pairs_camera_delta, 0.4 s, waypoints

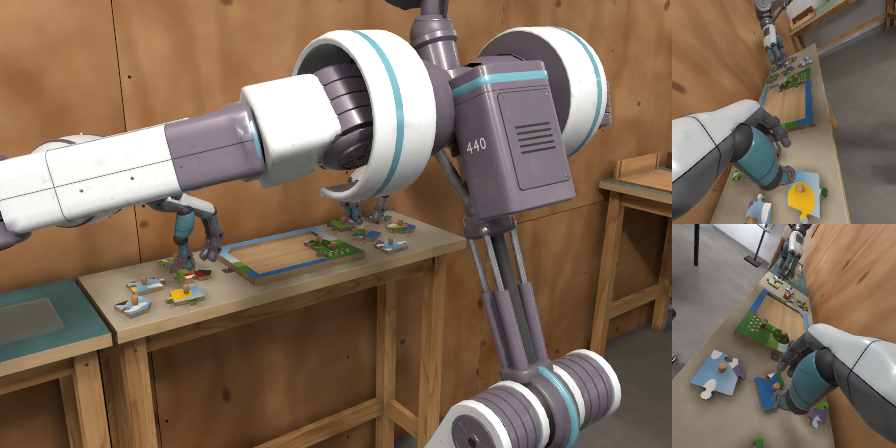R 82 -22 1665, -3 96 29, -91 9 -40, 34, tips 21 31 154, 34 85 155, 9 85 154. L -290 69 1324, 3 94 34, -53 30 -79, 34, tips 21 -31 154, 34 -85 154, 9 -85 154. Base. Camera 552, -1 -95 -31

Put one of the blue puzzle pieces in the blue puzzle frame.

R: position x=+0 y=+0 z=+0 rotation rx=+0.0 ry=-0.2 rz=+0.0 grip=+1 thumb thumb_x=+0 thumb_y=-1 thumb_z=+0 middle middle_x=+0 middle_y=+0 middle_z=+0 | L: position x=-27 y=+31 z=-19 rotation rx=-0.7 ry=-0.8 rz=-0.1 grip=+1 thumb thumb_x=+0 thumb_y=+1 thumb_z=-1 index index_x=+0 index_y=+0 index_z=+0 middle middle_x=+0 middle_y=-1 middle_z=+0 | base forward=+0 left=+1 turn_left=+0.0
